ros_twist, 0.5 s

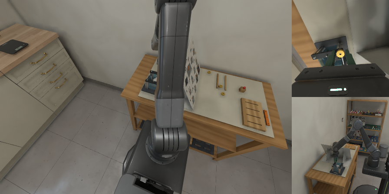R 523 124 122, 0 0 -100, -15 -99 0, 32. Base. Camera -101 26 728, 53 20 -82, 35 -94 0

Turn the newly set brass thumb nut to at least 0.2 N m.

twist: {linear: {x: 0.002, y: -0.001, z: 0.000}, angular: {x: 0.00, y: -0.01, z: 1.59}}
gripper: {position: 0.000}
cmd_vel: {linear: {x: 0.000, y: 0.000}, angular: {z: 0.000}}
